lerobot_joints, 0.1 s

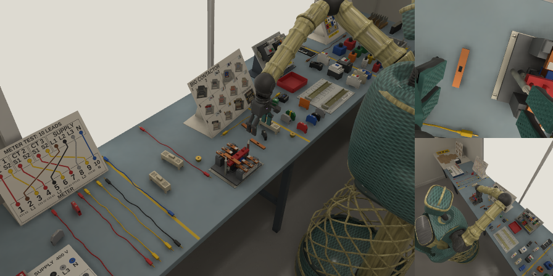R joints 120 -1 67 106 -65 -61 96, 525 259 159, 1 1 -100, 2 100 1, 90. Torso joints 630. Base. Camera -259 1376 1298, 52 -53 -67, -71 -70 0
{"j1.pos": 119.7, "j2.pos": -1.4, "j3.pos": 67.3, "j4.pos": 106.2, "j5.pos": -65.3, "j6.pos": -61.4, "j7.pos": 96.5, "grip.pos": 80, "t1.pos": 629.6, "forward.pos": 0.0, "left.pos": 0.0, "turn_left.pos": 0.0}

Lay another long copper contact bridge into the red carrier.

{"j1.pos": 119.3, "j2.pos": 0.9, "j3.pos": 64.6, "j4.pos": 109.4, "j5.pos": -67.2, "j6.pos": -59.2, "j7.pos": 97.8, "grip.pos": 80, "t1.pos": 629.5, "forward.pos": 0.0, "left.pos": 0.0, "turn_left.pos": 0.0}
